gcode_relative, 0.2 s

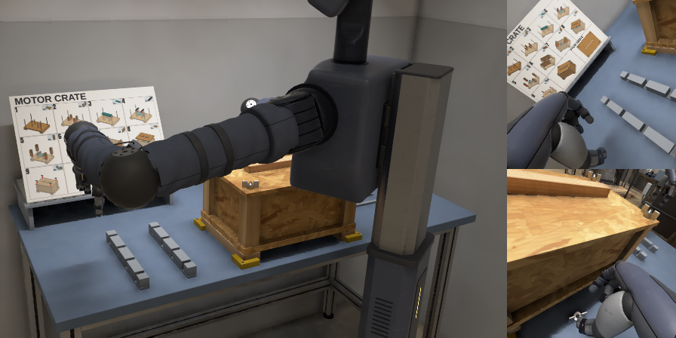R 415 -277 102, -31 -3 -95, -9 100 0, 26, tips 15 18 125, 15 75 126, 6 43 74, -10 41 66, -21 39 59. L 516 282 182, 0 0 -100, -63 77 0, 26, tips 15 -18 124, 15 -75 125, 6 -43 74, -10 -40 66, -21 -39 60. Base. Camera -384 1159 737, 46 -82 -35, -86 -51 4

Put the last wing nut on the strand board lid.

T1 G91 G1 X-0.2 Y-1.0 Z-27.4 A0.0 B0.0 C0.0 S26.4
T2 G91 G1 X0.0 Y0.0 Z0.0 A0.0 B0.0 C0.0 S26.6
